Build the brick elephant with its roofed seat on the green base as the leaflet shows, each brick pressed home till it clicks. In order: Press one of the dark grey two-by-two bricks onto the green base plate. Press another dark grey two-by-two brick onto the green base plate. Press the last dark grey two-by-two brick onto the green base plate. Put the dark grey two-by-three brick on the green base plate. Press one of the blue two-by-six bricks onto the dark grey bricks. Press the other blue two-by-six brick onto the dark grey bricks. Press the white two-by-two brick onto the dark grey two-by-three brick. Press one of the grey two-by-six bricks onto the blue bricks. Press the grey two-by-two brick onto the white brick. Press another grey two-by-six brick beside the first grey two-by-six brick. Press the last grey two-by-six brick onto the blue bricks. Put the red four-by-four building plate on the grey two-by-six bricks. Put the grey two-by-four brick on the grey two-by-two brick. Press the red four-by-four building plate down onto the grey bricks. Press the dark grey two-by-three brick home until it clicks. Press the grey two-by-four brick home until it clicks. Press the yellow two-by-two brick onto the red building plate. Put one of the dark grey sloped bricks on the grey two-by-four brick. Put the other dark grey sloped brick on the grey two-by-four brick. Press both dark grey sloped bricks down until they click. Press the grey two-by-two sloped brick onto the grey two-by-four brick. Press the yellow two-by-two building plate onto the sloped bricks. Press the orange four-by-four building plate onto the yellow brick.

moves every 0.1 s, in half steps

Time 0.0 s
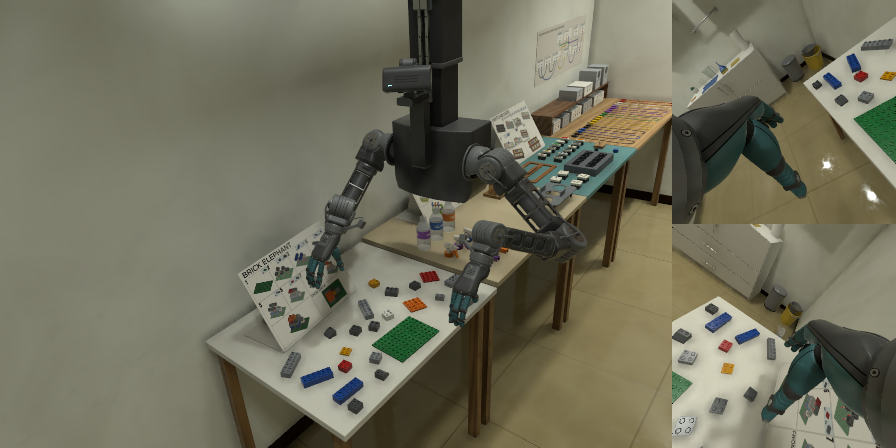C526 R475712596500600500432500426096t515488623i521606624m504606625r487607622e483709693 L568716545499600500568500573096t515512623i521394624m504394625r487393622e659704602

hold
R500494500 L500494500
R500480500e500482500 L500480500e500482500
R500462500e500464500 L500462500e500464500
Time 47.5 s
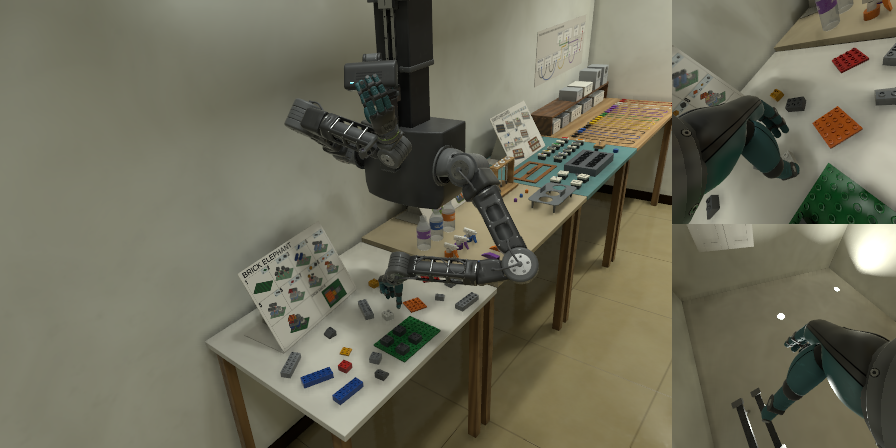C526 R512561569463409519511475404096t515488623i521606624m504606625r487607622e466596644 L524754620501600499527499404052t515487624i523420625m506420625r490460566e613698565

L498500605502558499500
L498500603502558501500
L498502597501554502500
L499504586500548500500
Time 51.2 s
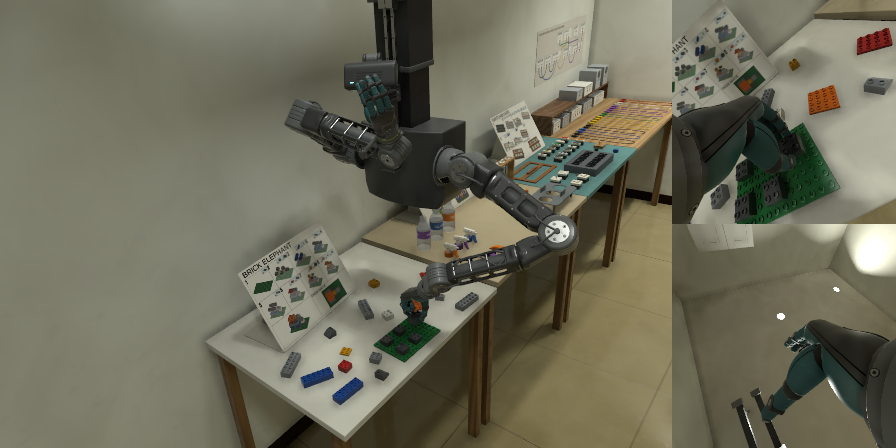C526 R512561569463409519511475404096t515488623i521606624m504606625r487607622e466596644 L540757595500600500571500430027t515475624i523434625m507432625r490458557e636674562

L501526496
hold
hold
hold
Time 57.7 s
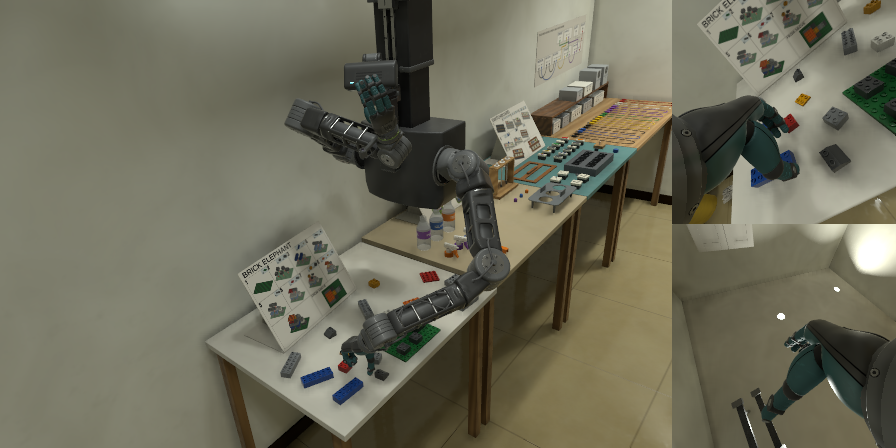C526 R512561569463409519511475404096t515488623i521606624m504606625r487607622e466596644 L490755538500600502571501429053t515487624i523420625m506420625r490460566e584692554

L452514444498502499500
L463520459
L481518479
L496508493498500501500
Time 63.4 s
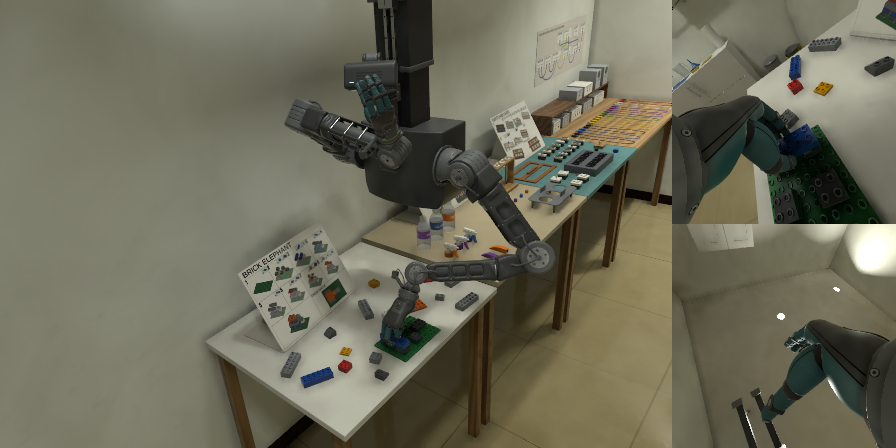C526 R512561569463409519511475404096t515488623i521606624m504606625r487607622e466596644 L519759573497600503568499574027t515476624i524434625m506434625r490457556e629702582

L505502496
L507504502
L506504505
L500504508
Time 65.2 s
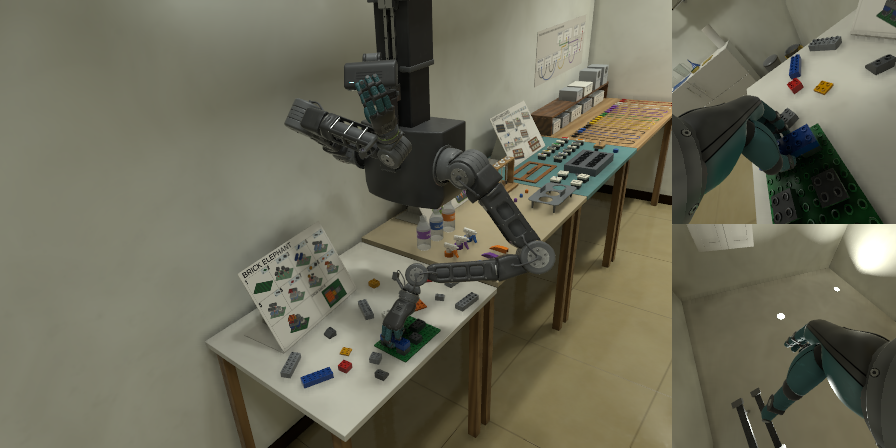C526 R512561569463409519511475404096t515488623i521606624m504606625r487607622e466596644 L519760573497600503568500574026t515476624i524435625m506435624r490457556e629703582

L503526503
L503524503
L504522505
L504510505
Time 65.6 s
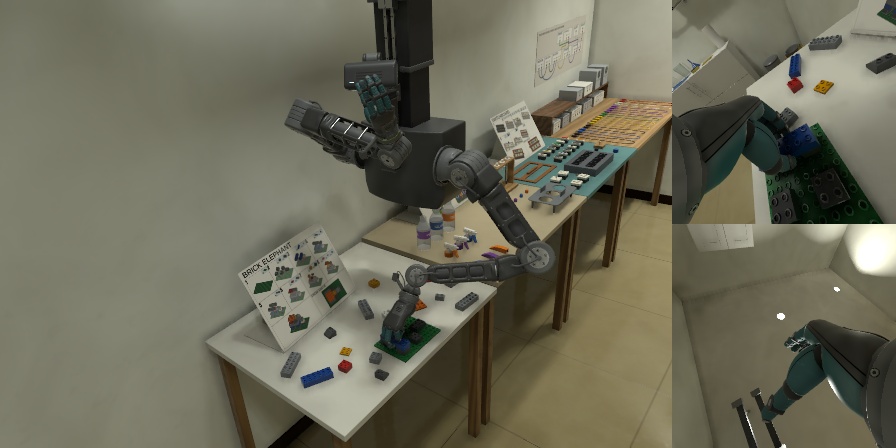C526 R512562569463409519511475404096t515488623i521606624m504606625r487607622e466596644 L519761573497600503568500574025t515476624i524436625m507435624r490457556e629703583

L504500505
L503498503
hold
hold
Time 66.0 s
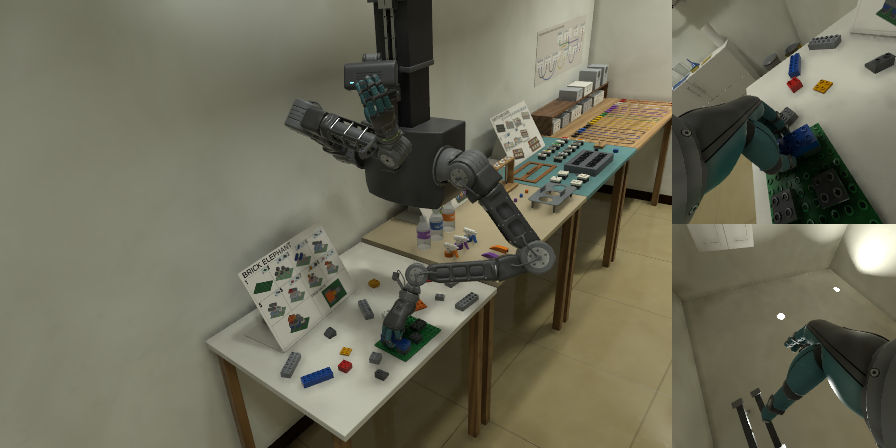C526 R512561569463409519511475404096t515488623i521606624m504606625r487607622e466596644 L519760573497600503568500574026t515476624i524436625m507435625r490457556e629703583

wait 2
L500498500t502483496i498508498m499508497
L500496500t500501500i500501500m500501500
L500492500t500502500i500498500m500498500
L500488500t500503500i501496500m500496500
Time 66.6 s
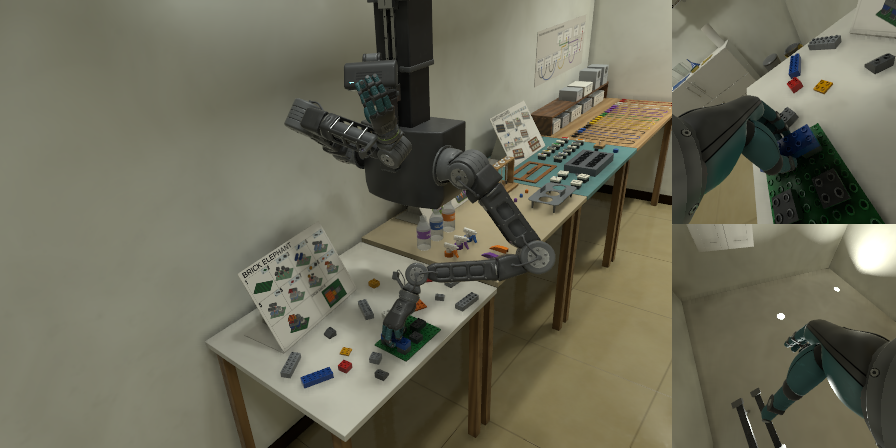C526 R512561569463409519511475404096t515488623i521606624m504606625r487607622e466596644 L519760573498600503568499574029t515479625i524435626m507434625r490457556e629703582

L500474500t500508500i500488500m500489500r500501502
L495458497500498500500t500512500i500485500m500486500r500501505
L478454490500488500500t500507500i499489500m500489500r500502508e473514493
L454462480500476500500m500495500e440538503
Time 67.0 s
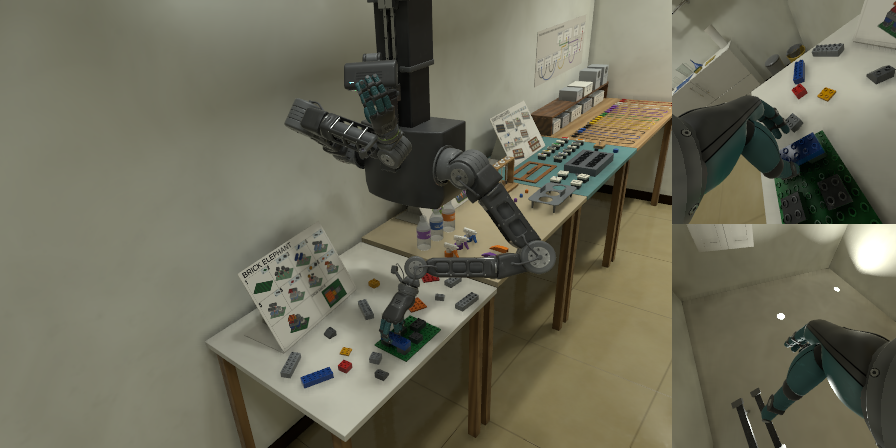C526 R512561569463409519511475404096t515488623i521606624m504606625r487607622e466596644 L518753572497600503565500576053t515488625i524420626m507421625r490459560e628703581

L426480468501460498500t500499500r500501505e399562518
L406496457501450498500t500499500
L394504454499446498500t500499500r500500502
L392508453497444497500
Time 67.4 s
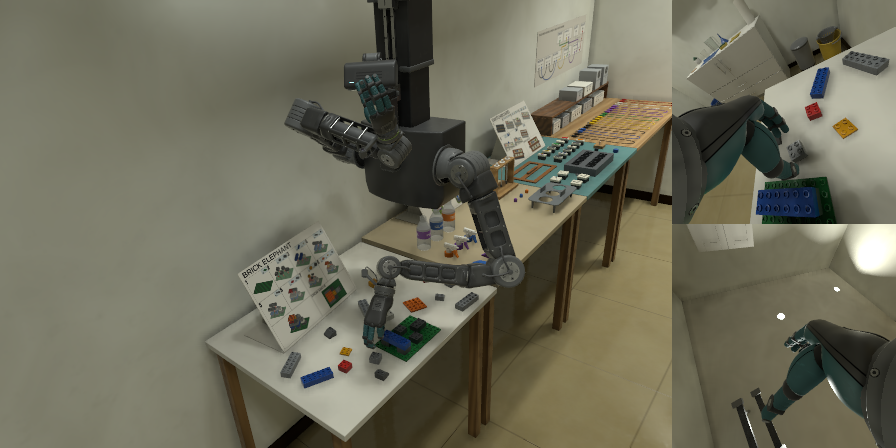C526 R512561569463409519511475404096t515488623i521606624m504606625r487607622e466596644 L501751564498600503539498592053t515487625i524419626m507420625r490460565e604715586

L392508453497444497500
L392508453498444499500e340502517
L394508453498444499500e343484512
L396508452497444497500e343466512
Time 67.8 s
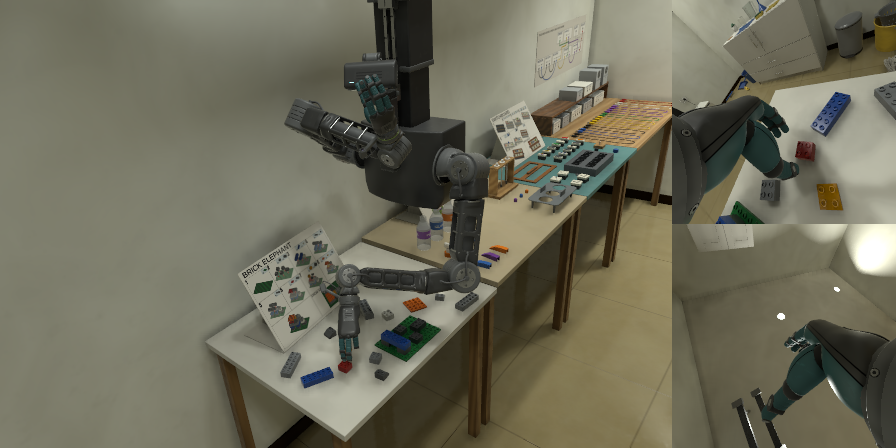C526 R512561569463409519511475404096t515488623i521606624m504606625r487607622e466596644 L480752555498600502500498600053t515487625i524419626m507420625r490460566e572717589

L399510457498448499500e350450509
L409512461498454499500e364430493
L429520467498462499500e389426485
L450522473498470499500e413432489
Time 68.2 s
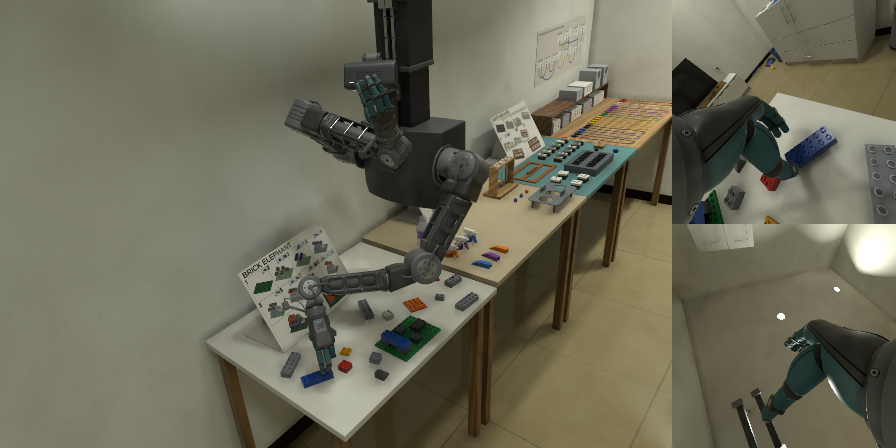C526 R512561569463409519511475404096t515488623i521606624m504606625r487607622e466596644 L461754547500600501468499595053t515487625i524419626m507420625r490460566e544704589

L475518487498482501500e451460496
hold
hold
hold
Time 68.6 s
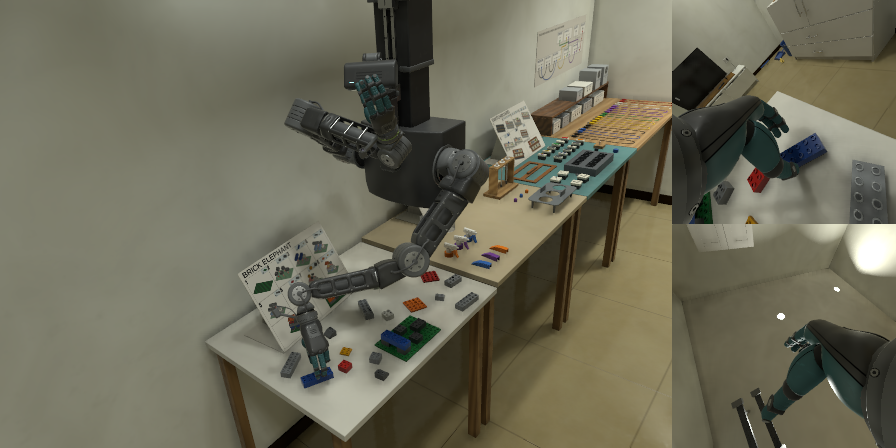C526 R512561569463409519511475404096t515488623i521606624m504606625r487607622e466596644 L458756545500600500461500592053t515487625i524419626m507420625r490460566e538699588

hold
hold
hold
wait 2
L497520503502500499500t500495500i500505500m500505500e493492498
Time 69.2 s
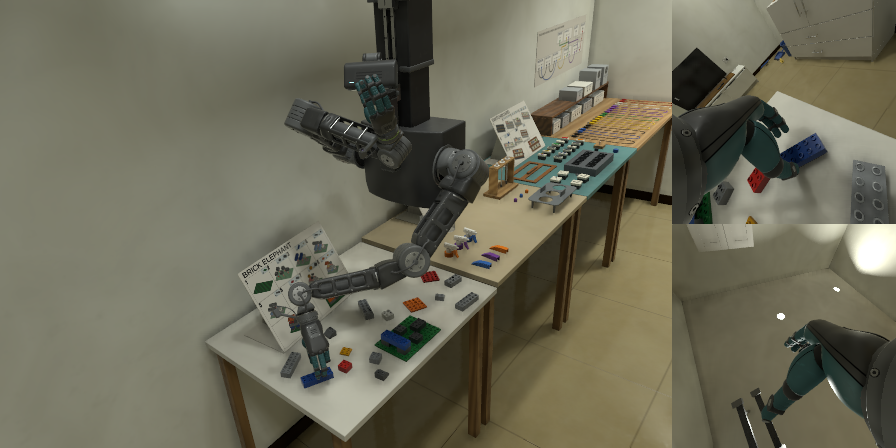C526 R512561569463409519511475404096t515488623i521606624m504606625r487607622e466596644 L458756545500600500461500592053t515487625i524419626m507420625r490460566e538699588

L495540506e485486498
L495544506t500495500i500505500m500505500e485486498
L499534502t500496500i500505500m500505500e489492499
L500518500t500496500i500506500m500505500e495494497
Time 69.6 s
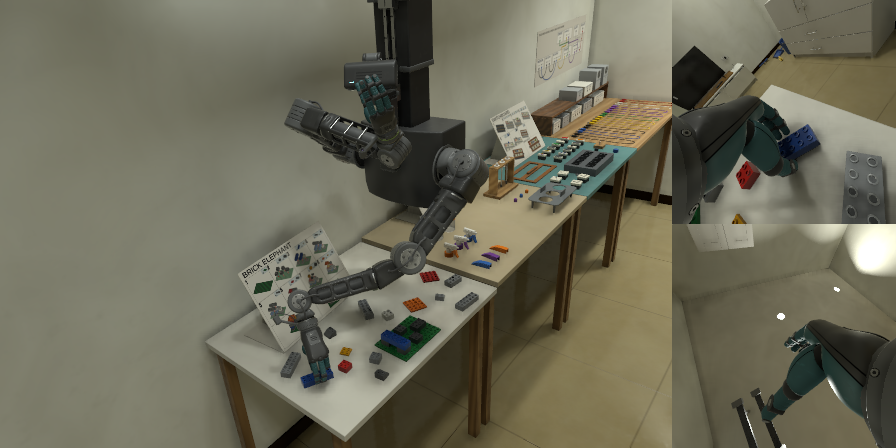C526 R512562569463409519511475404096t515488623i521606624m504606625r487607622e466596644 L457764546500600500461500592041t515482625i524425626m507426625r490460566e535697588

L499508498t500496500i500506500m500505500e498496494
Lt500496500i500506500m500505500e500496494
Lt500495500i500506500m500505500
Lt500495500i500506500m500505500
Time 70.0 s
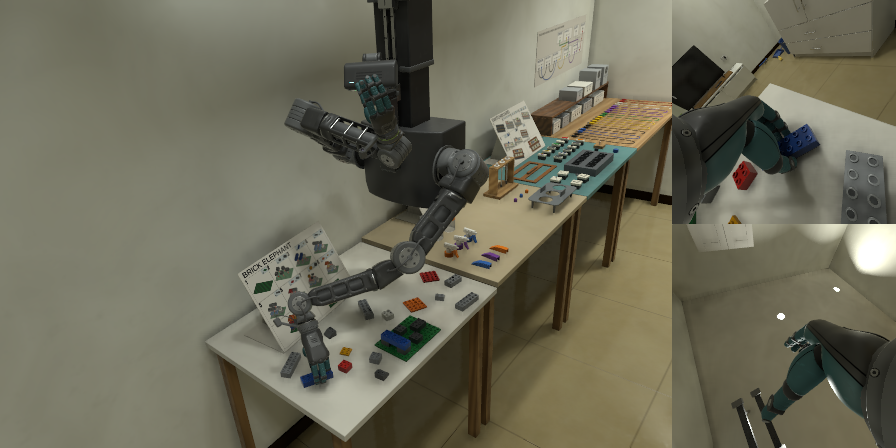C526 R512561569463409519511475404096t515488623i521606624m504606625r487607622e466596644 L457765546500600500461500592030t515477625i524433626m507432625r490460566e535696587

Lt500499500i500501500m500505500e500494492
Lt501492498i499504499m500502499r500500499
L502496499t501485496i499507498m499505498r500500497e502494487
L501484502500506500500t502479494i499509497m499507496e514500477
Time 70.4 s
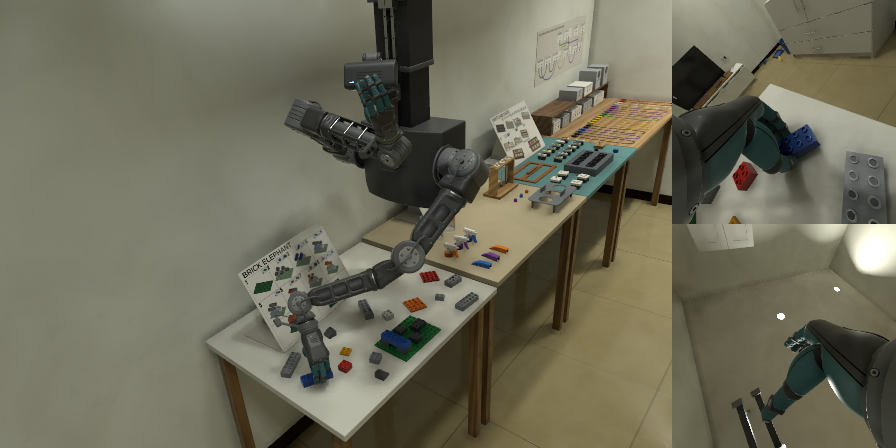C526 R512561569463409519511475404096t515488623i521606624m504606625r487607622e466596644 L457765546500600500461500592028t515476624i524434626m506433625r490460565e535695586

L500466500500514500500i499510497m499508497r500500497e528502460
L506460500500530500500t501480495i499511497m500509497r500500497e550508445
L514462504502546499500t501481495
L524470511502558499500r500500497
